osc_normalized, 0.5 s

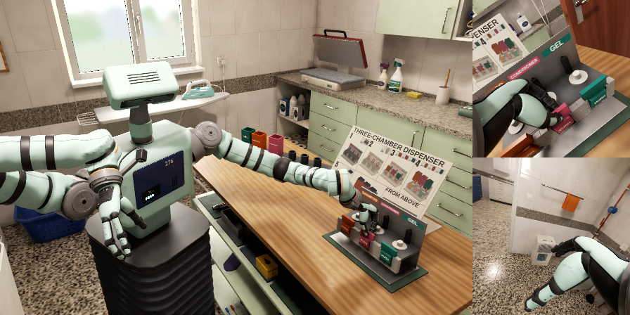R 350 -261 339, 43 20 -88, 59 -80 11, 81, tips 13 -10 103, 18 89 104, 3 90 105. L 617 356 99, 23 -14 -96, -42 -91 3, 3, tips 13 -30 105, 18 -46 106, 4 -46 104. Base. Camera 853 -536 760, -59 69 -43, 77 64 -3

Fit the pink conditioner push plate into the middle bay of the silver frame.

[0.000, 0.000, 0.000, 0.000, 0.000, 0.000, -1.00, 0.000, 0.000, 0.000, 0.000, 0.000, 0.000, 0.000, 0.000, 0.000, 0.000, 0.002, -0.006, 0.000, 0.000, 0.000, 0.72, 0.002, 0.064, 0.005, -0.002, -0.043, 0.009, 0.000, -0.047, 0.011, 0.000, 0.000, 0.000]
